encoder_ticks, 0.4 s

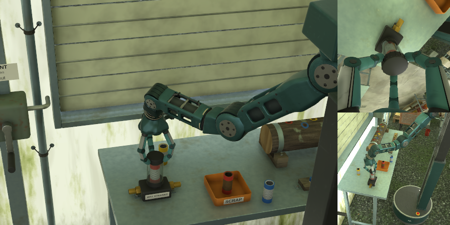R joints -42 39 56 -18 -73 -139, 476 342 153, -21 -1 -98, -98 -6 21, 48, tips 0 -32 151, 29 17 151, -27 16 152. Torso joints 837. Base. Camera -963 666 1254, 82 -21 -53, -23 -97 2
1569,2490,2684,1847,1219,464,48,0,-32,151,29,17,151,-27,16,152,837,0,0,2048

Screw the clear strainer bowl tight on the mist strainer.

1559,2538,2588,1731,997,1067,33,0,7,128,-18,-11,114,20,-11,113,837,0,0,2048
